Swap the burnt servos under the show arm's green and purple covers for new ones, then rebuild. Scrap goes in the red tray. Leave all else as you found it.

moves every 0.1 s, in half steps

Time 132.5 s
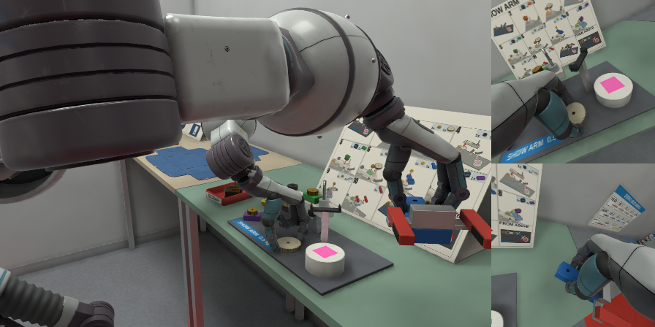C517 R573566402500600500599499484029t521533653i529583654m506583654e473505316 L523612458510598485414501449036t522482653i522405654m508446593e477509555

Lt500488499i501511499
Lt500489499i501509499m500500496
Lt500488499i501509499m500500496
Lm500500496
L501496503m500500496
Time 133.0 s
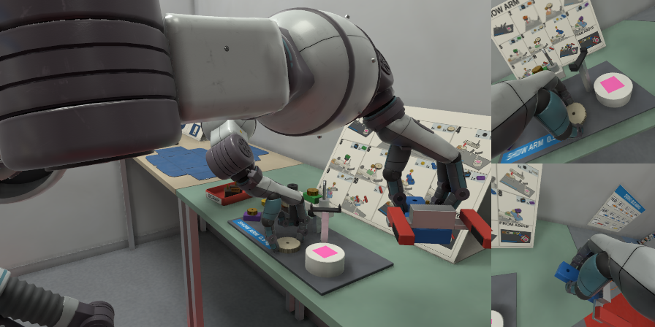C517 R573566402500600500599499484029t521533653i529583654m506583654e473505316 L523612458510598485414501449035t522481653i522407654m508445586e477509555

L501482503t501489499i501508499m501500496
L502456501m501500496e491468504
L502426501t501490499m500500496e484452507
L505402503500500500500i501508499m500499497e476436513
L510394506e472436516
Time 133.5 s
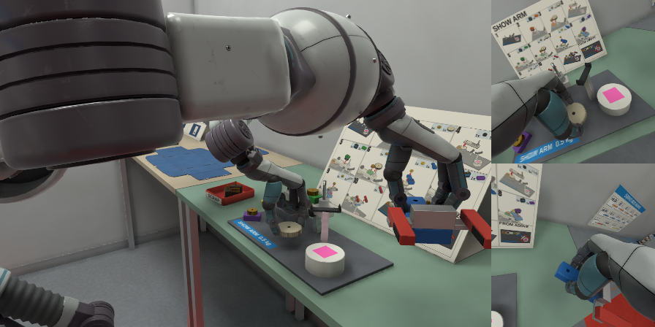C517 R573566402500600500599500484029t521533653i529583654m506583654e473505316 L523602459511598486414502449034t522481653i522406654m509445580e473501557

L517394510m500499499e470442519
L528396515e469446521
L541404525e468456525
L556416534t501491499e471466524
L568440542e479484522
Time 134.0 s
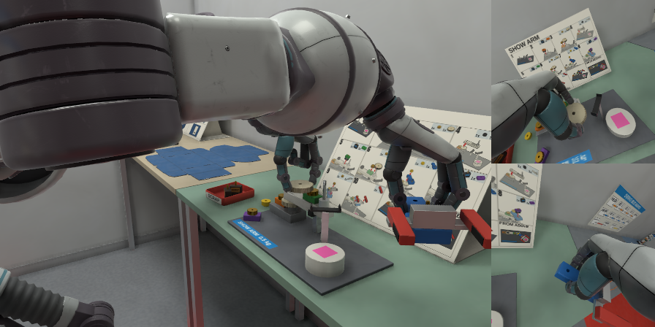C517 R573566402500600500599500484029t521533653i529583654m506583654e473505316 L532574464510598486414502449035t522481653i522406654m509444579e466488562

L580468546e487498520
L569496540
L544516527
L519520511
L505512503
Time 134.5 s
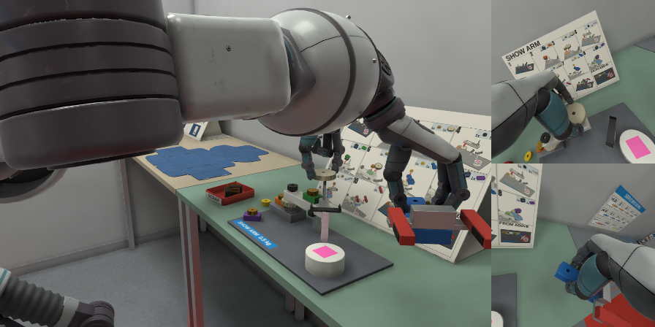C517 R573566402500600500599500484029t521533653i529583654m506583654e473505316 L546572472509599486414501449035t522481653i522406654m509444579e465490566

hold
hold
hold
Lt501489499i501509499
L502502501t501485498i501513498
L504504505
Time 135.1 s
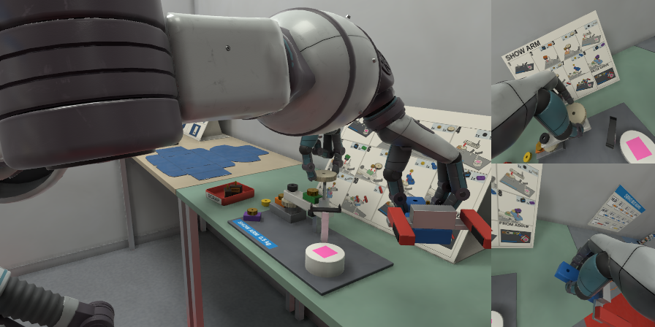C517 R573566402500600500599500484029t521533653i529583654m506583654e473505316 L546573472510598486414502449035t522480653i522406654m509444579e465491566

L504508505t501484498i502514498
L501510503i502514498
L498512499
L498512499
L500512500
